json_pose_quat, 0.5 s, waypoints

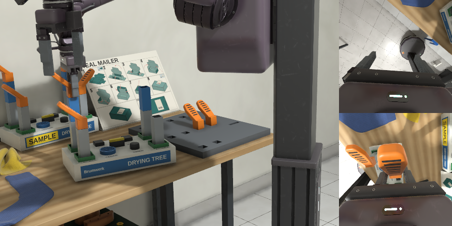R 609 -72 255, 0 0 -100, 69 -72 0, 42. L 336 388 432, 0 0 -100, 0 -100 0, 110. Base. Camera -279 1340 616, 36 -90 -26, -93 -36 -4
{"right": {"position": [0.609, -0.072, 0.255], "rotation": [0.002, 0.928, 0.372, 0.000], "gripper": 0.042}, "left": {"position": [0.336, 0.388, 0.432], "rotation": [0.002, 1.000, 0.001, -0.001], "gripper": 0.110}, "base": [0.000, 0.000, 0.000]}

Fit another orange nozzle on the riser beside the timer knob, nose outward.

{"right": {"position": [0.606, -0.079, 0.301], "rotation": [0.003, 0.931, 0.365, 0.000]}, "left": {"position": [0.335, 0.388, 0.432]}}
